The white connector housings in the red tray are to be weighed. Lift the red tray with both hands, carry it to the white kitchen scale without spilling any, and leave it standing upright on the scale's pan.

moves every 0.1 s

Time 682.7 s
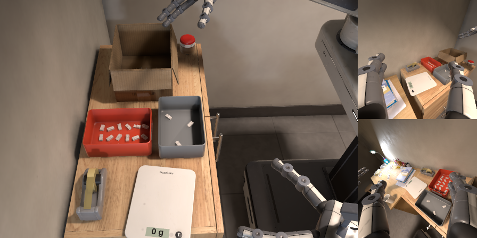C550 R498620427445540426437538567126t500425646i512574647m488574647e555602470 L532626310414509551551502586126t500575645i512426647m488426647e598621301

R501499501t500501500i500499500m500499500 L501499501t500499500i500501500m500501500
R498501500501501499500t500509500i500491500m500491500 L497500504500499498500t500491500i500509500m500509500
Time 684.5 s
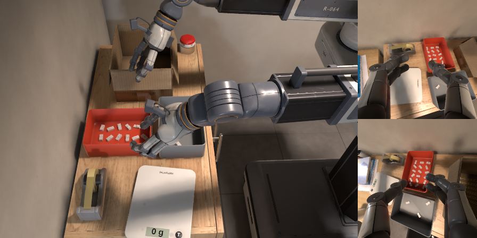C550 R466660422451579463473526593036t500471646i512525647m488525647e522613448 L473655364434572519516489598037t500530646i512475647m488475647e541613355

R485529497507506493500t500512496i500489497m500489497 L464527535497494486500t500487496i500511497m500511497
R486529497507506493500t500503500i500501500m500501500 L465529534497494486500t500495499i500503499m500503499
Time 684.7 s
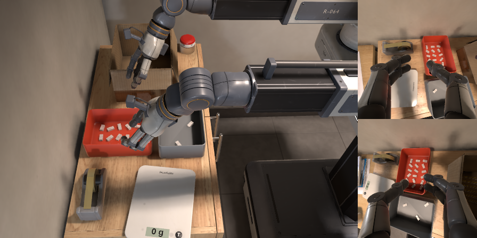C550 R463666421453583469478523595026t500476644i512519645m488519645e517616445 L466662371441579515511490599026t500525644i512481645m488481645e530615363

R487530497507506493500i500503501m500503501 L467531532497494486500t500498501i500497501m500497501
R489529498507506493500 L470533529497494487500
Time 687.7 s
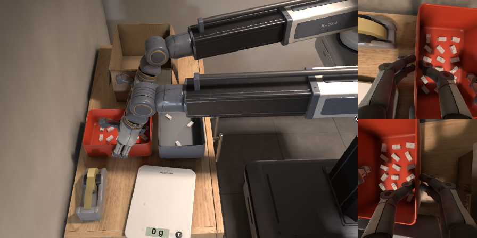C550 R457702420462591484490513599001t500492646i512510647m488510647e505642435 L452702387461592505498494600001t500507646i512490647m488489647e501642382

Rt500505497i500496498m500496498 Lt500498499i500501499m500501499
Rt500515491i500488494m500488494 Lt500488494i500509496m500509496
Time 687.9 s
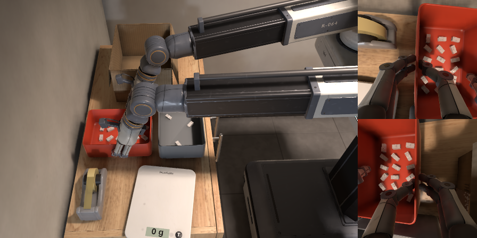C550 R457702420462591484490513599000t500492646i512510648m488509648e505643435 L452702387461592505498494600000t500507646i512490647m488490647e501642382

Rt500525484i500480489m500481489 Lt500478487i500517492m500517492
Rt500526483i500479489m500479489 Lt500473481i500522488m500522488
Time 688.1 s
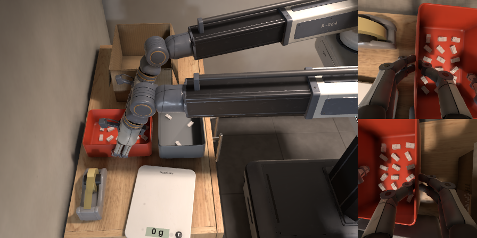C550 R457702420462591484490513599000t500494645i512508646m488508646e505643435 L452702387461592505498494600000t500505645i512491646m488491646e501642382

Rt500526483i500479489m500479489 Lt500474483
L501497500t500474483i500522489m500522489
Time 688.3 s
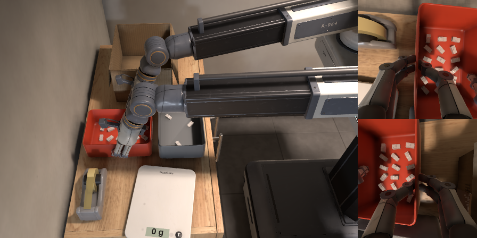C550 R457702420462591484490513599000t500494645i512508646m488508646e505643435 L452702387461592505498494600000t500505645i512491646m488491646e501642382

R501493500500500500500 L501493500
R501486500 L501486500
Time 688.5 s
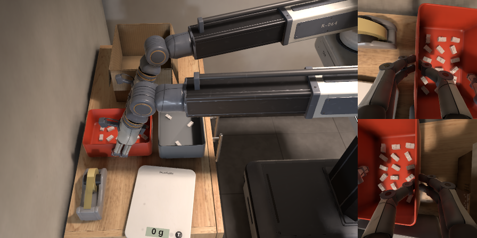C550 R457701420462591484490513599000t500494645i512508646m488508646e505642435 L452700387461592505498494600000t500505645i512491646m488491646e501641382

R502476499 L502476500
R503467499 L503467499
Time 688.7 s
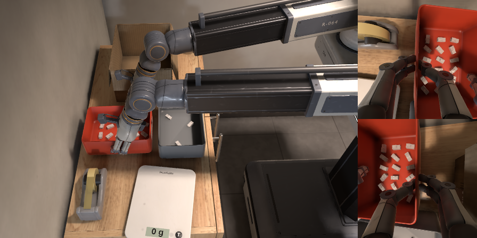C550 R457698420462591484490513599000t500494645i512508646m488508646e505639435 L452697387461592505498494600000t500505645i512491646m488491646e501638382

R504458497 L504458498
R506454496 L505454496
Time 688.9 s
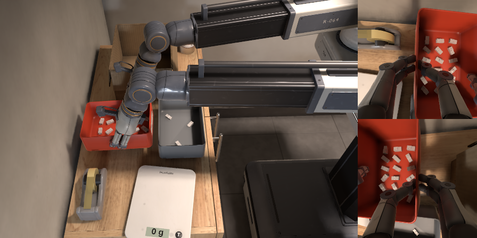C550 R458687419462591484490513599000t500494645i512508646m488508646e506632434 L453687386461592505498494600000t500505645i512491646m488491646e502631382

R507459494 L507459494
R507469493 L507468493
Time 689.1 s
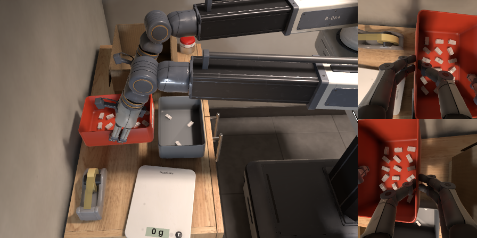C550 R460679418462591484490513599000t500494645i512508646m488508646e507625434 L454679385461592505498494600000t500505645i512491646m488491646e503624381

R504482494 L505482495
L502493498
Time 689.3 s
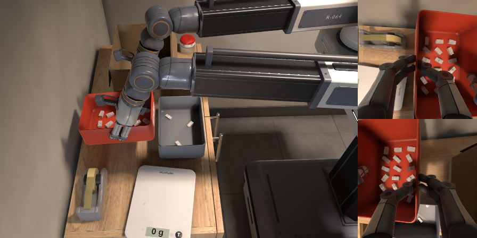C550 R460677417462591484490513599000t500494645i512508646m488508646e508621432 L455676384461592505498494600000t500505645i512491646m488491646e504620380

hold
hold
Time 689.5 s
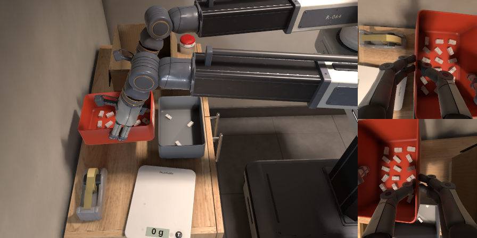C550 R460677417462591484490513599000t500494645i512508646m488508646e508621432 L454676384461592505498494600000t500505645i512491646m488491646e504620380

hold
hold
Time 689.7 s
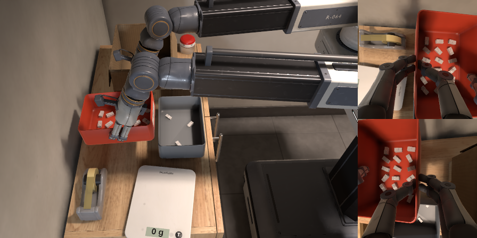C550 R460677417462591484490513599000t500494645i512508646m488508646e508621432 L455676384461592505498494600000t500505645i512491646m488491646e504620380

hold
L501498501
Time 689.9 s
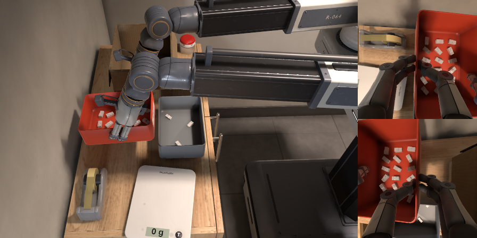C550 R460677417462591484490513599000t500494645i512508646m488508646e508621432 L454676384461592505498494600000t500505645i512491646m488491646e504620380

hold
hold
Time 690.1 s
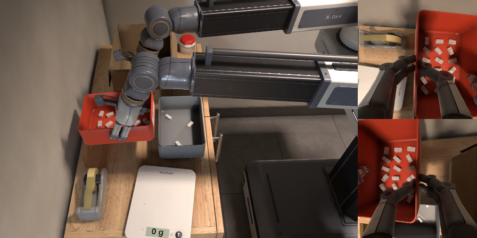C550 R460677417462591484490513599000t500494645i512508646m488508646e508621432 L454676384461592505498494600000t500505645i512491646m488491646e504620380

R506497494 L505497495
R511496486 L510496487501501501500
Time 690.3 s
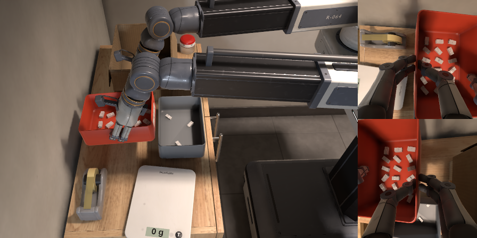C550 R461676415462591484490513599000t500494645i512508646m488508646e508621432 L455676382461592505498494600000t500505645i512491646m488491646e504620379

R519495474500501501500 L518495475
R525495466500502502500 L523494467500502502500
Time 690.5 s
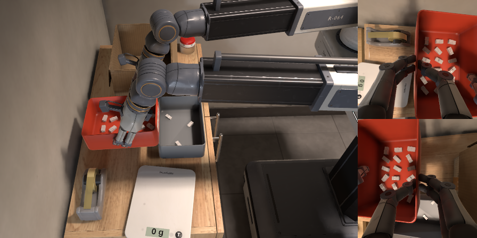C550 R465676410461591485491513599000t500494645i512508646m488508646e512620428 L459675377460592506499494600000t500505645i512491646m488491646e508620375

R530495459500503502500 L526494461500503502500
R531496457500504502500 L528495459500504502500
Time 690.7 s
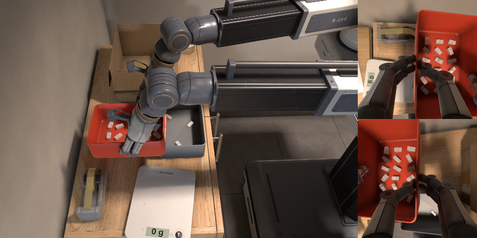C550 R471675401459590486493512599000t500494645i512508646m488508646e518620421 L464674368459591506502494600000t500505645i512491646m488491646e513619368

R531497456500504502500 L528498458501504502500
R532499457500504502500 L528500458501504502500
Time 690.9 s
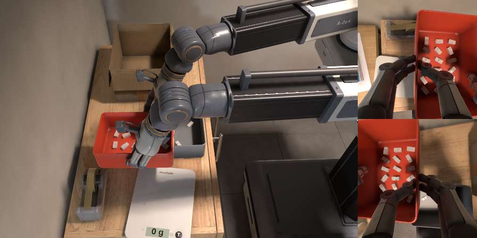C550 R477675393458590487496512599000t500494645i512508646m488508646e525620413 L470674360457590508505493600000t500505645i512491646m488491646e520620360

R532503457500504502500 L528503459500504502500
R531507457500503502500 L527506459500504502500
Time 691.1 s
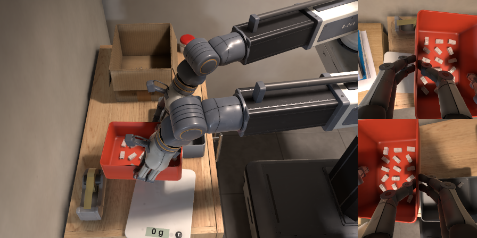C550 R484676384456589489499512599000t500494645i512508646m488508646e531621405 L476675351456589509508494600000t500505645i512491646m488491646e525621353

R529513459500503502500 L526512461500503502500
R527519463500503502500 L524518464500503502500
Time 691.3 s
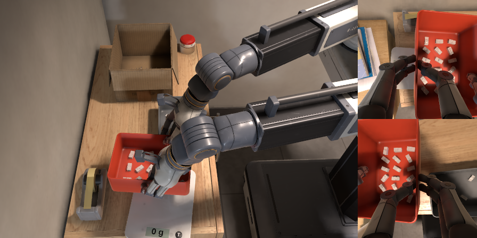C550 R490679376454588490501511599000t500494645i512508646m488508646e537624397 L481678343455589510510494599000t500505645i512491646m488491646e531623346

R522526471 L520526472t500475484i500522488m500523488
R516531479499501501500 L515531480500502501500
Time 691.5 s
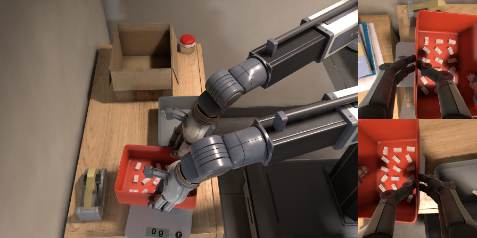C550 R494685370453588491502511599000t500494645i512508646m488508646e542628392 L484684338454588511511494599000t500505645i512491646m488491646e535628340

R509531488 L509531489
R505527494 L505527494
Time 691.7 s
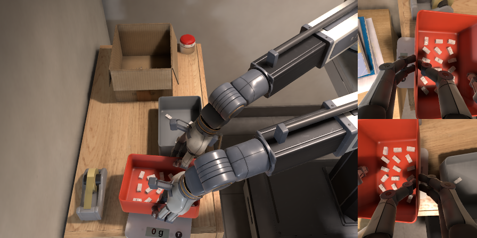C550 R495692368453588491502512599000t500494645i512508646m488508646e544634389 L486691335454588511512494599000t500505645i512491646m488491646e537633337

R502519498 L502520499
R502512500 L501512501
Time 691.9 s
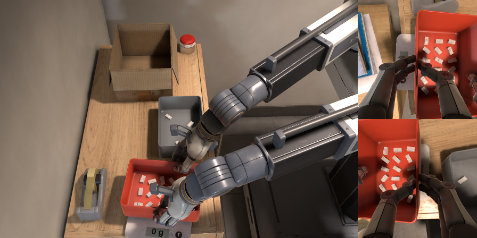C550 R496696367453588490502512599000t500494645i512508646m488508646e544638389 L486695335454588511512494599000t500505645i512491646m488491646e537637337

R501504500 L501504501
R501501500500500500500 L501501501
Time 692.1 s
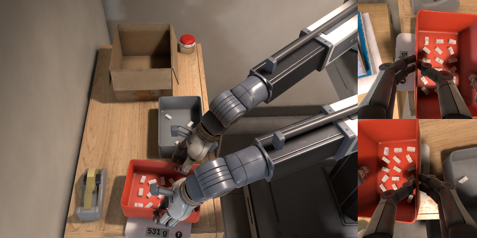C550 R496696367453588490502512599000t500494645i512508646m488508646e544639389 L486695335454588511512494599000t500505645i512491646m488491646e537638337

hold
hold
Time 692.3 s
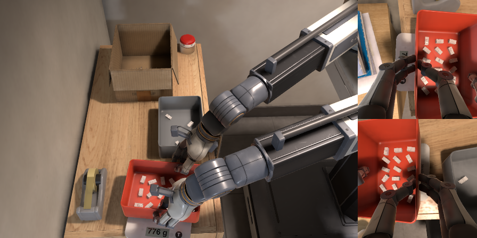C550 R496696367453588491502512599000t500494645i512508646m488508646e544639388 L486695335454588511512494599000t500505645i512491646m488491646e537638337

R501500501t500520489i500484493m500484493 Lt500481489i500517492m500517492
R501499501t500507497i500494498m500494498 L501498502t500493497i500506498m500506498
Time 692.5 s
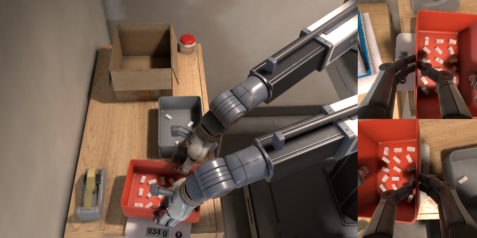C550 R496696367453588491502512599000t500494645i512508646m488508646e544639388 L486695335454588511512494599000t500505645i512491646m488491646e537638337

Rt500499500i500501500m500501500 Lt500501500i500499500m500499500
R500497500t500498500i500502500m500502500 L500496501t500502500i500498500m500498500
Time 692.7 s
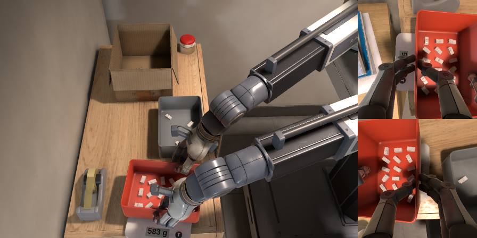C550 R496696367453588491502512599000t500492645i512510646m488510646e544639389 L486695335454588511512494599000t500506645i512489647m488489647e537638337

R500491501t500497500i500503500m500503500 L500490501t500503500i500497500m500497500
R501481501t500496500i500504500m500504500 L501482501t500504499i500497499m500497499
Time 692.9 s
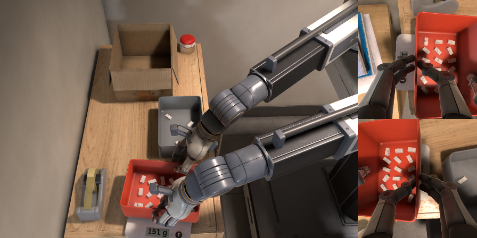C550 R496695367453588490502512599003t500491645i512511646m488511646e544638388 L486694335454588511512494599002t500507645i512488647m488488647e537637337

R505468504t500487500i500512500m500512500 L505471502t500514500i500489500m500489500
R509458507t500479500i500519500m500520500 L508461501t500522500i500481500m500481500
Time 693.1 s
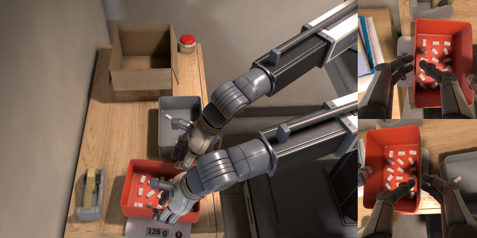C550 R497687368453588490502512599016t500484645i512517646m488517646e545633389 L487687336454588511512494599016t500515645i512482646m488482646e538633337

R515455514t500481500i500517500 L515457501t500521500
R521457520m500511500 L523458501t500513500
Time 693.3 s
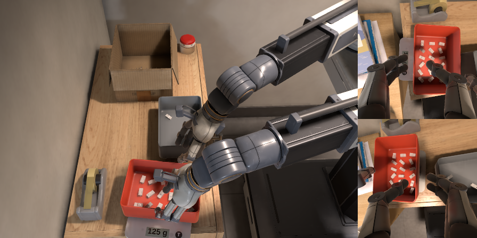C550 R500678371453588490502512599041t500471645i512529646m488529646e547626391 L490678336454588511512494599041t500529645i512471647m488471647e540626337

R528464527t500494500 L532463501m500496500
R532471531 L537469500
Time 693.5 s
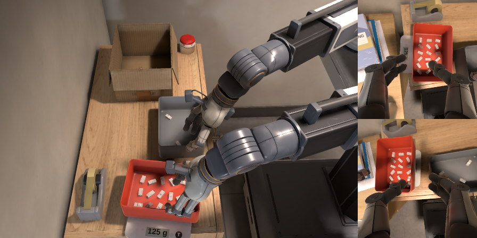C550 R506671377453588490502512599046t500468645i512531646m488531646e553619396 L497671336454588511512494599046t500532645i512468647m488469647e546620338

R534479533t500499500 L540476499
R532485532 L540482499
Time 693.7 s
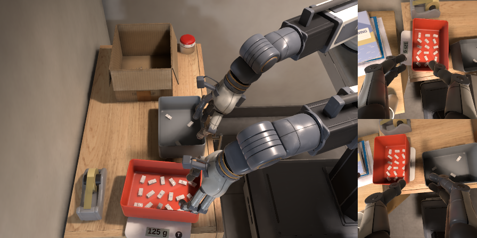C550 R511668382453588490502512599047t500467645i512531646m488531646e560616403 L503667335454588511512494599046t500532645i512468647m488469647e554616338

R525490526 L532488499
R517494518 L522493499
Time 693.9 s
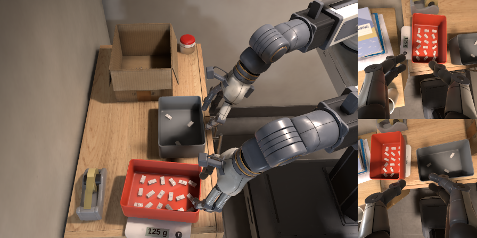C550 R517665388453588490502512599047t500467645i512531646m488532646e565615408 L511665335454588511512494599046t500532645i512468647m488469647e561614339

R508496509 L511496499
R503498503
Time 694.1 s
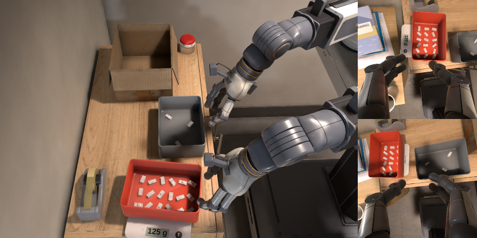C550 R518665390453588490502512599047t500467645i512531646m488532646e567614410 L513664335454588511512494599046t500532645i512468647m488469647e563614339

hold
hold
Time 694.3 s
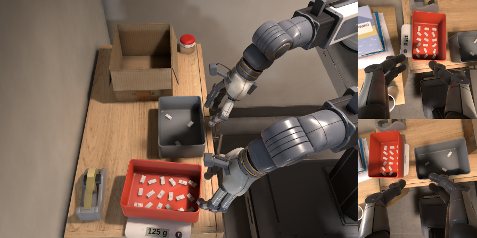C550 R518665390453588490502512599047t500467645i512531646m488532646e567614410 L513664335454588511512494599046t500532645i512468647m488469647e563614339

hold
hold
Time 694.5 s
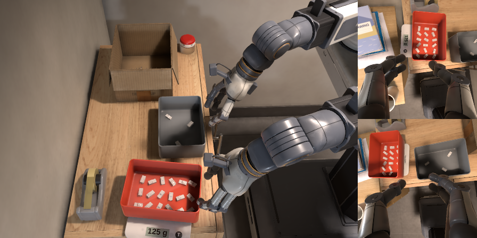C550 R518665390453588490502512599047t500467645i512531646m488532646e567614410 L513664335454588511512494599046t500532645i512468647m488469647e563614339

hold
R500499501 L501499501
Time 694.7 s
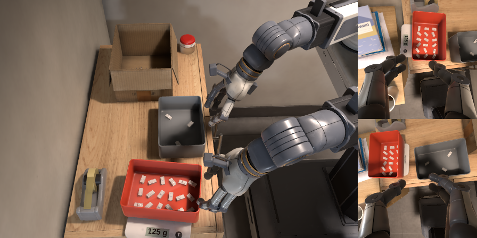C550 R518665390453588491502512599047t500467645i512531646m488532646e567614410 L513664335454588511512494599046t500532645i512468647m488469647e563614339

hold
R501499501
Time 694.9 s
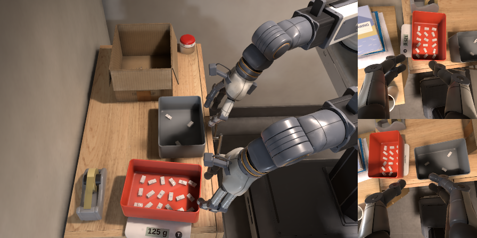C550 R518665390453588491502512599047t500467645i512531646m488532646e567614410 L513664335454588511512494599046t500532645i512468647m488469647e563614339

R501499501
hold
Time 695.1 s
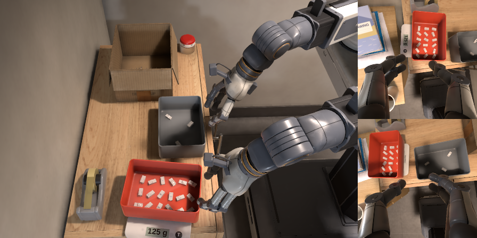C550 R518665390453588491502512599047t500467645i512531646m488532646e567614410 L513664335454588511512494599046t500532645i512468647m488469647e563614339

hold
hold
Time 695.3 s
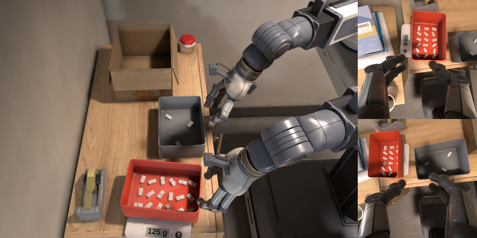C550 R518665390453588491502512599047t500467645i512531646m488532646e567614410 L513664335454588511512494599046t500532645i512468647m488469647e563614339

hold
hold
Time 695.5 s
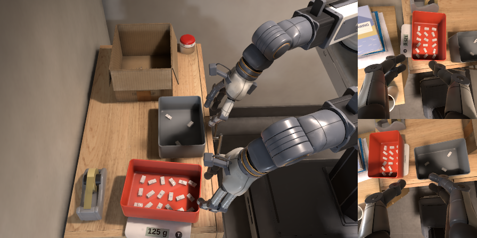C550 R518665390453588491502512599047t500467645i512531646m488532646e567614410 L513664335454588511512494599046t500532645i512468647m488469647e563614339

hold
hold
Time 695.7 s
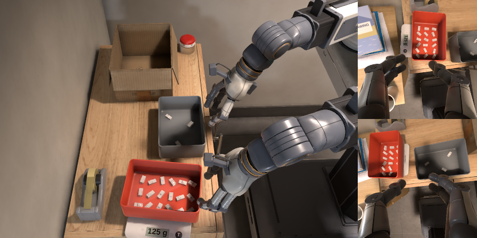C550 R518665390453588491502512599047t500467645i512531646m488532646e567614410 L513664335454588511512494599046t500532645i512468647m488469647e563614339

hold
hold
